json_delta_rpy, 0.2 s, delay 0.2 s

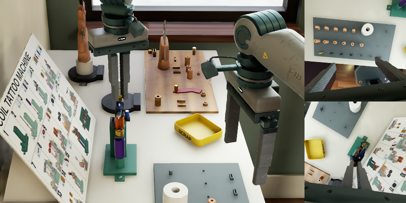R 713 -113 172, 0 0 -100, 99 15 0, 11. L 528 196 178, 0 0 -100, 0 -100 0, 128. Base. Camera 914 925 767, -23 -83 -50, -97 25 1

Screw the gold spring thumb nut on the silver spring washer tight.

{"right": {"rotation": {"roll": -0.1, "pitch": 0.0, "yaw": -7.7}, "grip": 0.00}}
